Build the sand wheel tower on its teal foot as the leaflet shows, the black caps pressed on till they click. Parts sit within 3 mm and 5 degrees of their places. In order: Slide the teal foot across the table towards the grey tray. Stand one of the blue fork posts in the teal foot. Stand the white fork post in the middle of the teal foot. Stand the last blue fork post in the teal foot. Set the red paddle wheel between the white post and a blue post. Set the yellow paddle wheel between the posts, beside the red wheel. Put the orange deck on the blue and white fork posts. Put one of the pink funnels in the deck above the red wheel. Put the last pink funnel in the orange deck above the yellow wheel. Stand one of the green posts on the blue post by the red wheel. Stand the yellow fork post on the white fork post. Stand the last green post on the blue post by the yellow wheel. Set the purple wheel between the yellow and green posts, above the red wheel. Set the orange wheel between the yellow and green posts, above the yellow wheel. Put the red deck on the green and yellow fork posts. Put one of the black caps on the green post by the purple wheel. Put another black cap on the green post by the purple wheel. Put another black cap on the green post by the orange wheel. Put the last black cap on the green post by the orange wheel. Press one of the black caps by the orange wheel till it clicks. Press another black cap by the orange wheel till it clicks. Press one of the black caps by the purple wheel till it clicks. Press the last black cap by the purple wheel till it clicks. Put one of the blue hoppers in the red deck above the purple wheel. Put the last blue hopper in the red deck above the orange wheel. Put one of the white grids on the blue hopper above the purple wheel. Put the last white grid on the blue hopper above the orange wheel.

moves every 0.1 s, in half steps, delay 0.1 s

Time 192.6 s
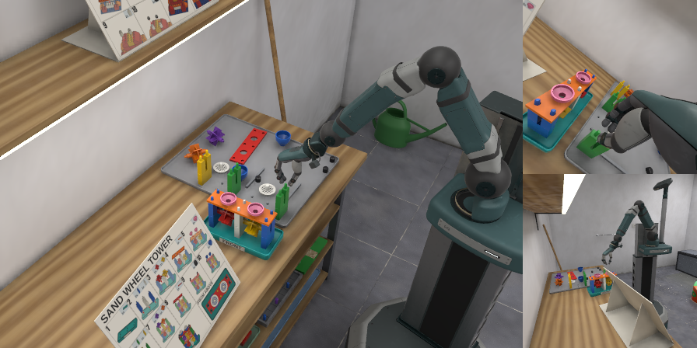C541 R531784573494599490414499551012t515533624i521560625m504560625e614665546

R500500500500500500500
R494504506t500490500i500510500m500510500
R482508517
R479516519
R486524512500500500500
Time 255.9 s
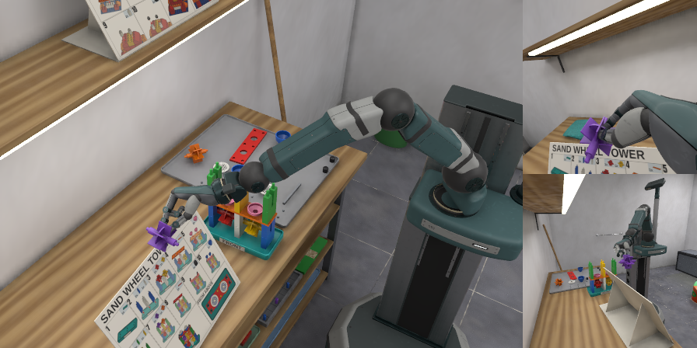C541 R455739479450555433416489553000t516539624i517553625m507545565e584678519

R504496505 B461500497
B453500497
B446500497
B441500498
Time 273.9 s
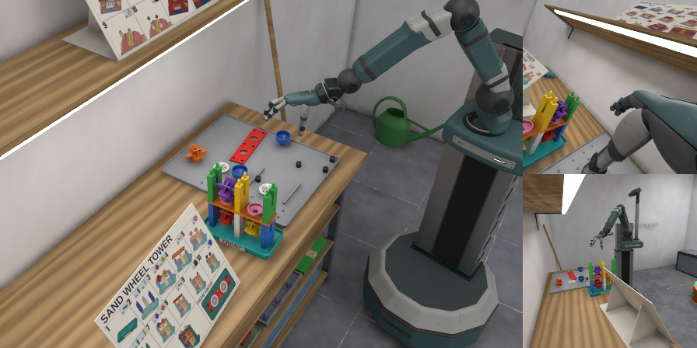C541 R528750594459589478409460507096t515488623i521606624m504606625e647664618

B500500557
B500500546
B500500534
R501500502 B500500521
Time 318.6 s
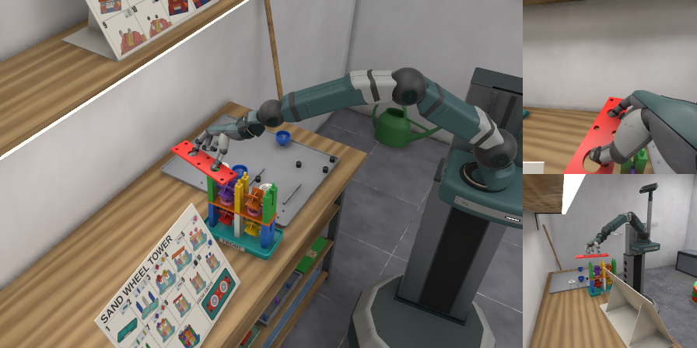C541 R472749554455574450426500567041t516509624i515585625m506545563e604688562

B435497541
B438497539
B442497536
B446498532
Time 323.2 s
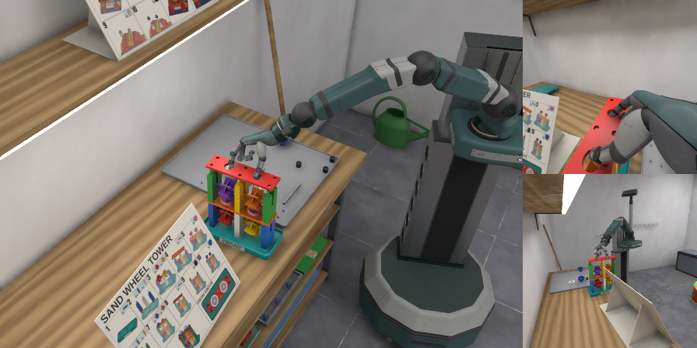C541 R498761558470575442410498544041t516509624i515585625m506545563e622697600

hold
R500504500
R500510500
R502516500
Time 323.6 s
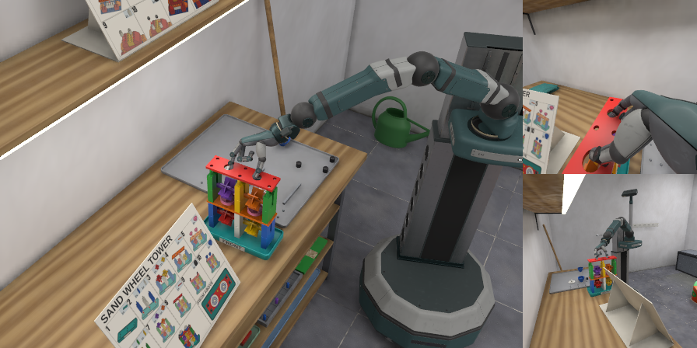C541 R498763558470576442410498544041t516509624i515585625m506545563e622698600

R500518500
R500518500
R500524500
R500530500
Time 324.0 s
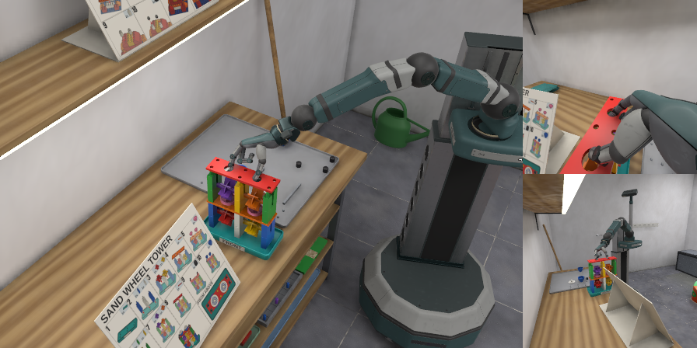C541 R498764558470575441410498544041t518509624i516585625m506545563e621699599

hold
Rt496513499
R500520498500500498500
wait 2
R498510500
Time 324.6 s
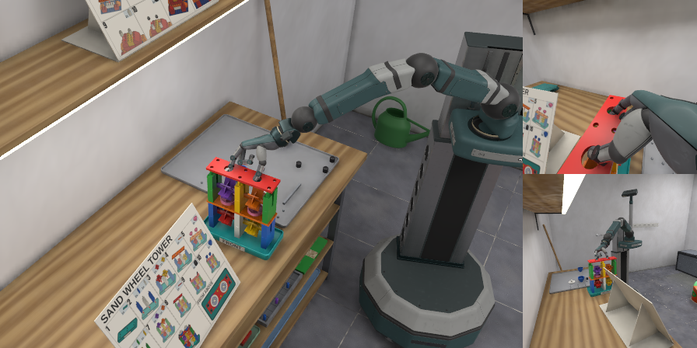C541 R498765558469575441410498544041t519509624i516585625m506545563e621699599

R498500500
R498494500
R500488500
R500488500
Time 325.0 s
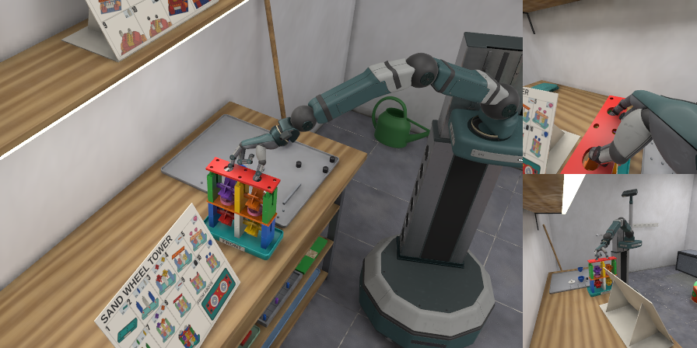C541 R498765558470575441410499544041t516509624i516585625m506545563e621699599

R500490500
hold
hold
hold
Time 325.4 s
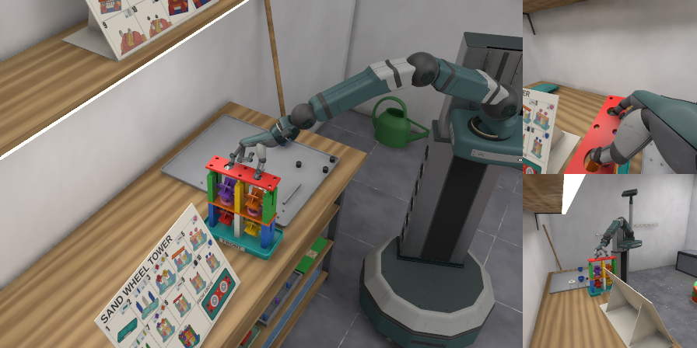C541 R498763558470575441410498544041t515509624i515585625m506545563e622698599

R500500500498502498500
R500500500496504498500
R500500500496504498500
R500500500496502496500
R498500498496502496500
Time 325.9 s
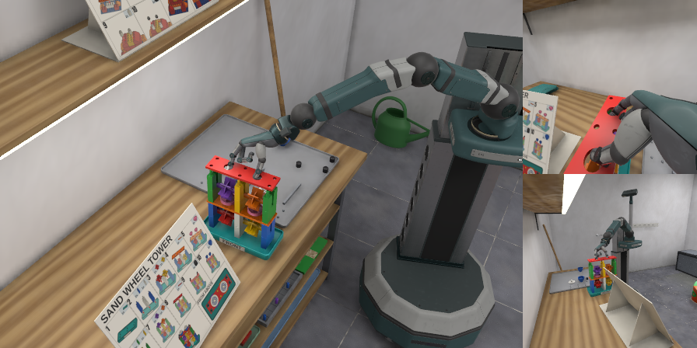C541 R498763558470575440411501545041t515509624i515585625m506545563e621698599

R498500498496502498500
R500502500
R502504500t502513500i501486500
R500510500500500500500
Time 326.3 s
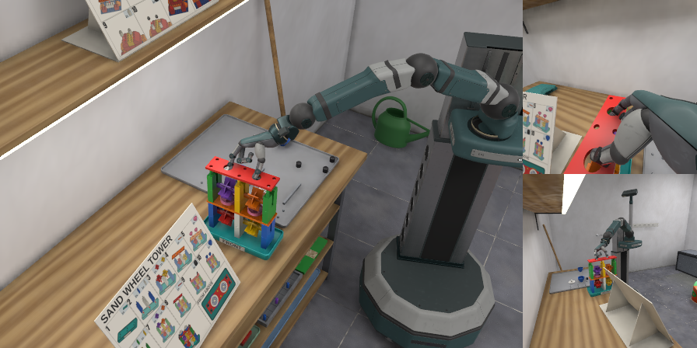C541 R497763557471574439412503547041t515509624i515585625m506545563e621699599

R500516500
R500518500
R500516500
R500516500
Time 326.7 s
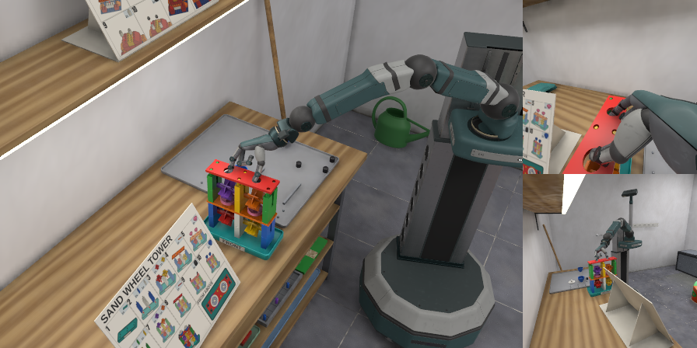C541 R497766557471574439412503547042t516508625i516585626m506545563e621700599

R500516500
hold
R502504500
hold
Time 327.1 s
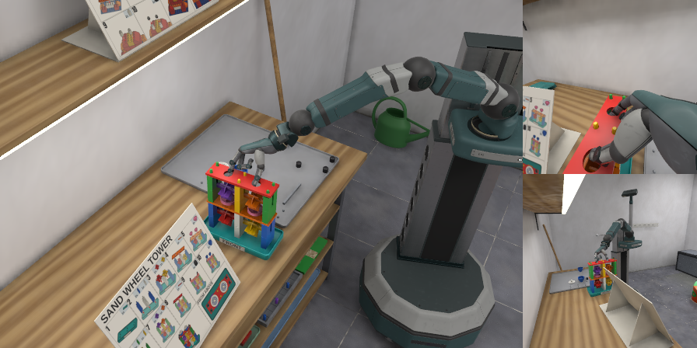C541 R497769557471574439412503547042t515508625i516585626m506545563e620702599

hold
Rt501510500i500490500
R500500500t500504500i500497500
Rt500499500i500501500
Rt500497500i500503500
Rt500495500i500505500
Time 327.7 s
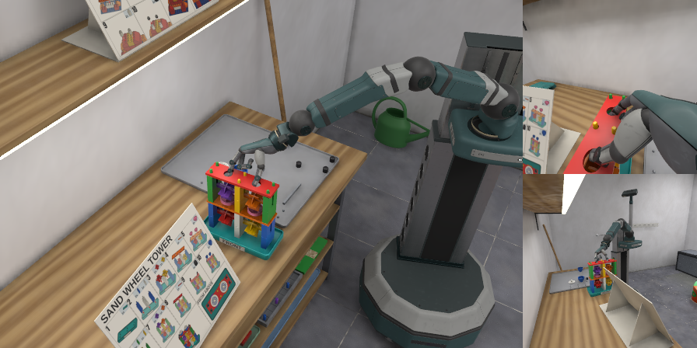C541 R497769558470574440412503547044t515507625i516586626m506545563e620702599

Rt500492500i499508500m500499505
Rt500494500i499506500m500498507
Rt500497500m500498507
R500496500m500500506
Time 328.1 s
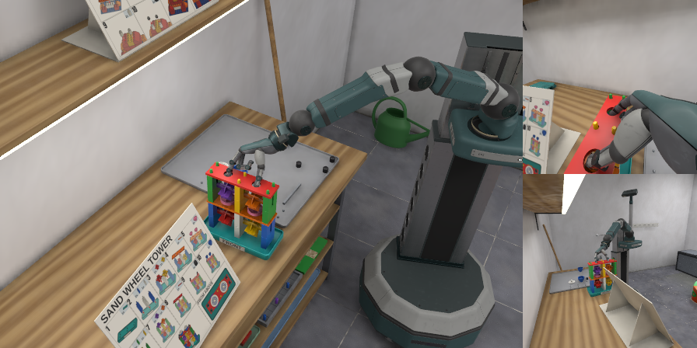C541 R497769557471574440412503547054t515500625i515594626m506543568e620702599

R500478500m500501504
R502456500m500501503
R506444506502500498500
R511442519506498498500m500500501
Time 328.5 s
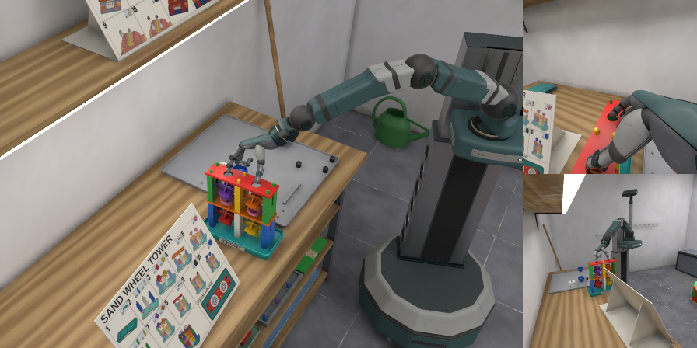C541 R498763558471574440412503547054t515500625i515594626m506543573e621699599

R527462544514494499500
R543484567520492497500
R554494582524490496500
R562496585528488496500
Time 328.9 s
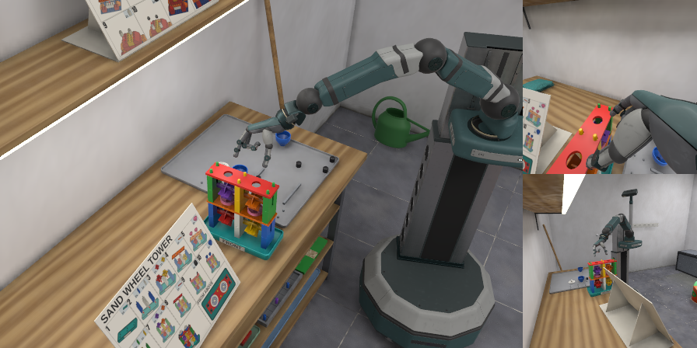C541 R506756571475582449409499542054t515500625i515594626m506543574e628686605

R566498587529486494500
R570498585529486494500
R572498585529486492500
R574498582529484492500
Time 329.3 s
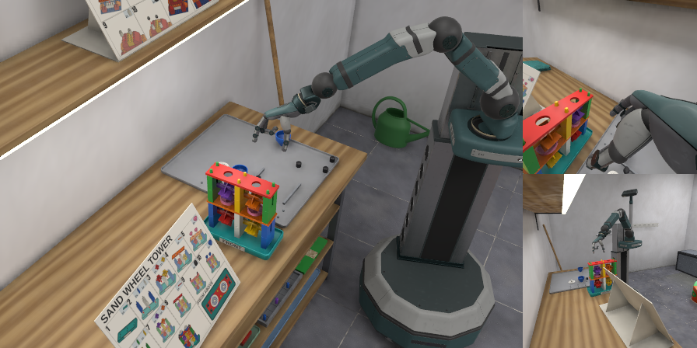C541 R519756587481591462406494534054t515500625i515594626m506543574e635676610

R579498578529484492500
R581500576527484490500
R583500574527482490500
R585500570527482488500
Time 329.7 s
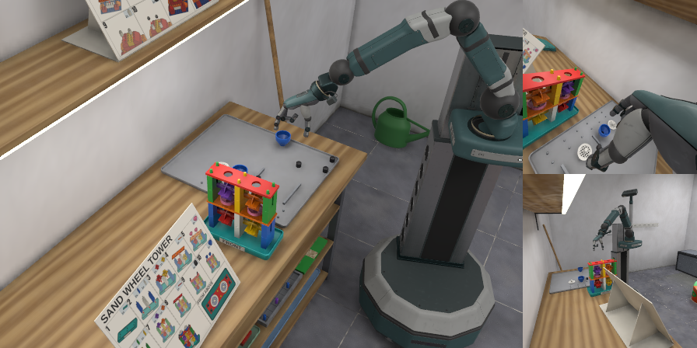C541 R538756606490598482402494520054t515500625i515594626m506543574e649664617

R585498566525482488500
R582498558523482490500
R565500545519484491500
R546500531513488493500
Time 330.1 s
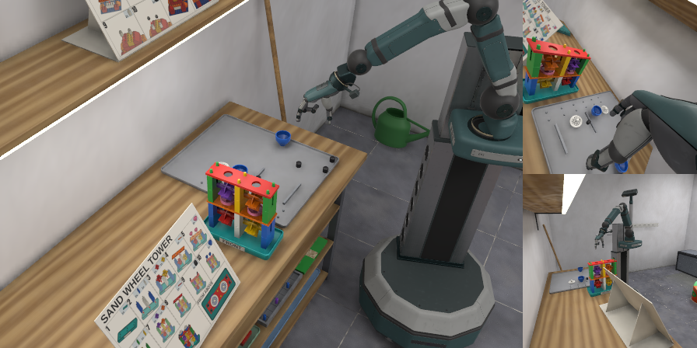C541 R554756617497600496400498508054t515500625i515594626m506543574e658659619

R523500518506494494500
hold
hold
hold
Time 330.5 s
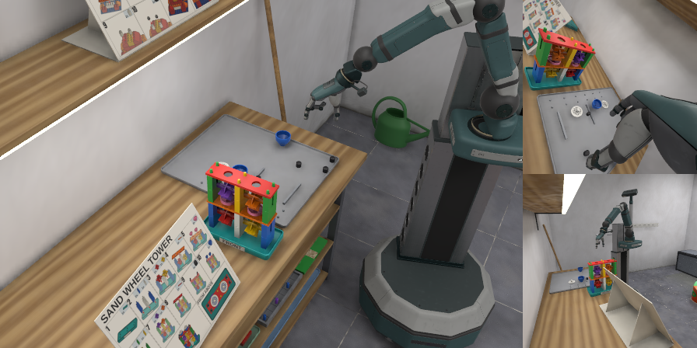C541 R558756620500600500400500504054t515500625i515594626m506543574e662657620

hold
R500500500
Rm500500501
Rt500497500i502503500m499501512
Rt500493499i504508499m498512532
Rt500490499i505509499m498540547
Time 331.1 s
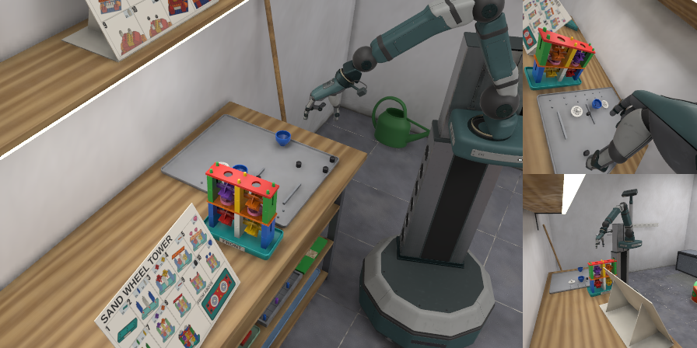C541 R558756620500600500400500504059t515497625i517598626m505544588e662657620

Rt500491498i504508498m499559537
Ri503504499m500543519
Rm500524502
Rm500511499
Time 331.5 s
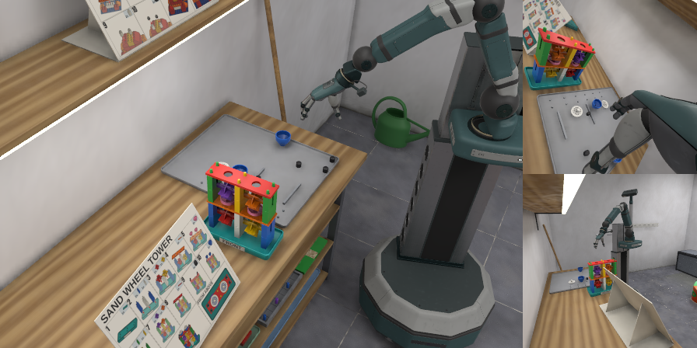C541 R558756620500600500400500504096t515488623i521606624m504598626e662657620

Rm500508499
Rt500499500 B501500499
B507500491
B518500476
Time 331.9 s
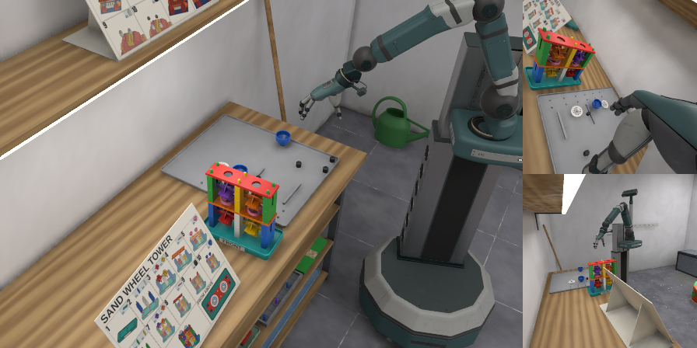C541 R558756621500600500400500504096t515487623i521606624m504606625e662657620

B530499460
R498500498 B541498447
B548497438
B553497432
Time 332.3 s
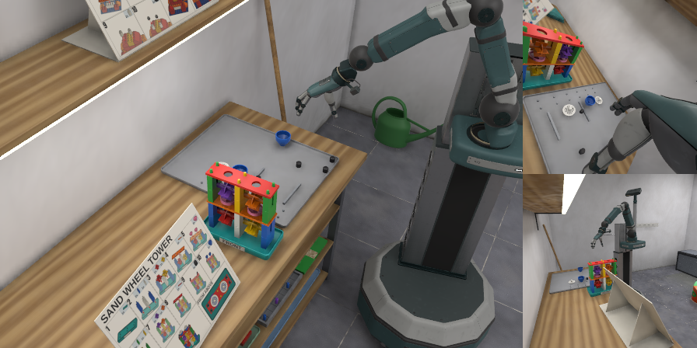C541 R555756625500600500401500517096t515487623i521606624m504606625e658657613

R500502500500500500500 B555497429
B555496429
B551497433
B544498444
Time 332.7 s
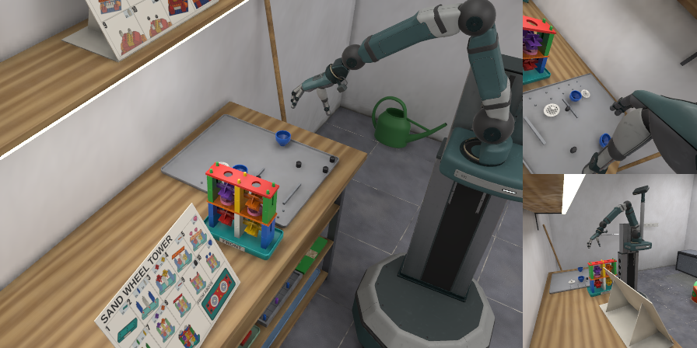C541 R550756633500600500407500537096t515487623i521606624m504606625e649657599

B535498456
B524499468
R501500502 B512499485
R500498500
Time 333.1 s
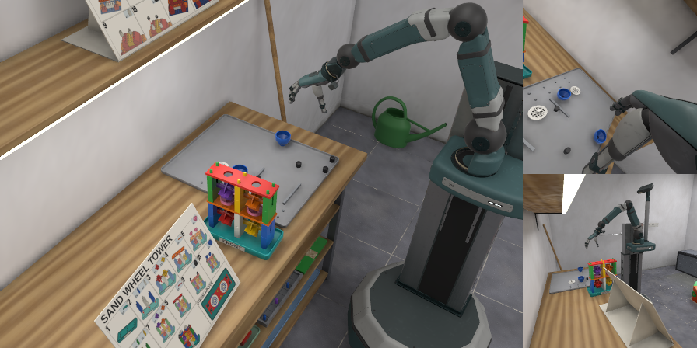C541 R548756637501600500412500548096t515487623i521606624m504606625e641657591

hold
hold
hold
R498520501t500502501i500497501m500497500 B500500500
